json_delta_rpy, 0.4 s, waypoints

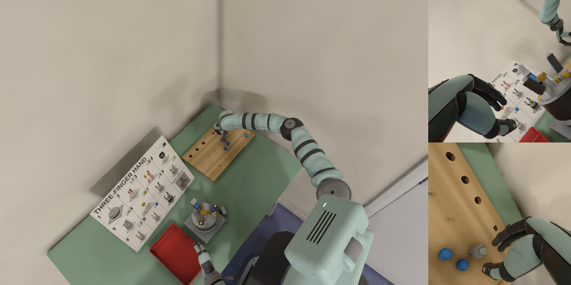R 601 -445 887, -27 -22 -94, 96 -12 -25, 28, tips 13 19 104, 20 60 106, 5 60 105. L 379 94 955, 62 -32 -72, -64 32 -70, 24, tips 13 -21 104, 18 -58 105, 4 -58 105. Base. Camera 196 250 2086, 30 -44 -85, -84 -54 -1

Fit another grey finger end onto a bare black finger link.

{"right": {"position": {"x": 0.2, "y": 2.3, "z": -27.8}, "rotation": {"roll": -0.3, "pitch": 0.2, "yaw": 0.7}, "thumb": {"thumb_x": -0.1, "thumb_y": 1.1, "thumb_z": 0.0}, "index": {"index_x": 0.0, "index_y": -1.0, "index_z": 0.0}, "middle": {"middle_x": 0.0, "middle_y": -1.0, "middle_z": 0.0}}, "left": {"position": {"x": -0.5, "y": -0.6, "z": 0.2}, "rotation": {"roll": -0.1, "pitch": 0.0, "yaw": 0.0}, "thumb": {"thumb_x": 0.4, "thumb_y": 0.1, "thumb_z": -0.3}, "index": {"index_x": -0.1, "index_y": 0.2, "index_z": 0.8}, "middle": {"middle_x": 0.0, "middle_y": -0.1, "middle_z": 0.1}}, "base": {"forward": 0.1, "left": 0.0, "turn_left": 0.0}}
